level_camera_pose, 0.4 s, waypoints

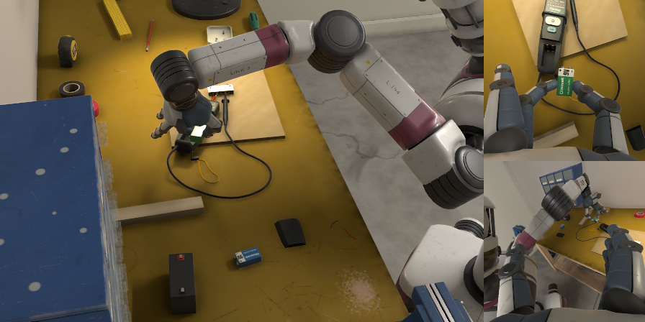R 327 661 1315, -62 23 -75, -73 18 65, 126, tips 0 -75 145, 23 74 147, 0 74 147, -23 74 147. L -84 883 1107, 12 89 45, 97 -1 -23, 20, tips 0 21 144, 23 -87 141, 0 -17 146, -23 -87 141. Camera 982, 1 66 75, 100 -1 0
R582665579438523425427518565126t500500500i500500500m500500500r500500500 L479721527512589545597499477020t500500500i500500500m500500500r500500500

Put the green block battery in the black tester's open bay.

L477721531514588545595500469005t500483494i500499500m500524489r500499500
